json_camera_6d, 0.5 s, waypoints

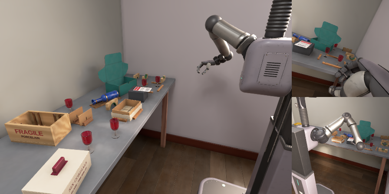R 394 -178 1183, -49 87 10, -73 -47 50, 21, tips 12 23 104, 18 56 106, 3 56 105, -10 57 102. Base. Camera 468, 0 -92 -39
{"arm": {"position": [0.394, -0.178, 1.183], "rotation": [-0.478, -0.172, -0.861, -0.730, -0.467, 0.499], "gripper": 0.021, "thumb": [0.012, 0.023, 0.104], "index": [0.018, 0.056, 0.106], "middle": [0.003, 0.056, 0.105], "ring": [-0.010, 0.057, 0.102]}, "base": [0.000, 0.000, 0.000]}

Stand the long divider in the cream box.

{"arm": {"position": [0.383, -0.160, 1.166], "rotation": [-0.426, -0.015, -0.904, -0.862, -0.297, 0.411], "gripper": 0.021, "thumb": [0.012, 0.022, 0.105], "index": [0.018, 0.056, 0.106], "middle": [0.003, 0.056, 0.105], "ring": [-0.010, 0.056, 0.102]}, "base": [0.000, 0.000, 0.000]}
